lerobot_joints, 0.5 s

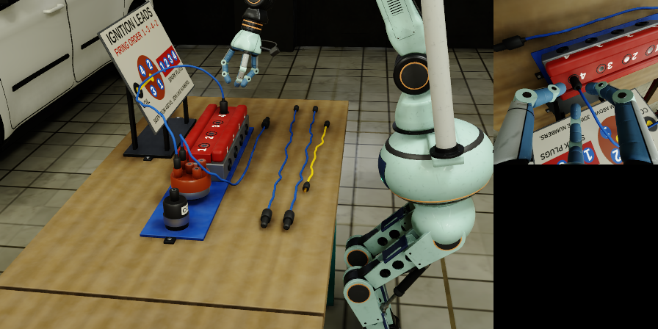R joints 5 5 107 24 46 -66, 477 28 179, 26 26 -93, 65 66 37, 36, tips 0 -26 147, 22 13 147, -23 13 147. Torso joints 211. Base. Camera 130 1872 770, 16 -89 -42, -99 -16 -3
{"j1.pos": 5.3, "j2.pos": 5.5, "j3.pos": 106.5, "j4.pos": 24.4, "j5.pos": 46.1, "j6.pos": -65.5, "grip.pos": 25, "thumb_x.pos": 0.0, "thumb_y.pos": -25.8, "thumb_z.pos": 146.5, "index_x.pos": 22.2, "index_y.pos": 13.0, "index_z.pos": 146.7, "middle_x.pos": -22.6, "middle_y.pos": 12.6, "middle_z.pos": 146.8, "t1.pos": 210.5, "forward.pos": 0.0, "left.pos": 0.0, "turn_left.pos": 0.0}

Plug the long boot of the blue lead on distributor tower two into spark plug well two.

{"j1.pos": -1.9, "j2.pos": 2.5, "j3.pos": 100.0, "j4.pos": 1.1, "j5.pos": 66.4, "j6.pos": -60.1, "grip.pos": 25, "thumb_x.pos": 0.0, "thumb_y.pos": -25.1, "thumb_z.pos": 146.5, "index_x.pos": 22.4, "index_y.pos": 13.3, "index_z.pos": 146.6, "middle_x.pos": -22.6, "middle_y.pos": 12.8, "middle_z.pos": 146.9, "t1.pos": 210.5, "forward.pos": 0.0, "left.pos": 0.0, "turn_left.pos": 0.0}
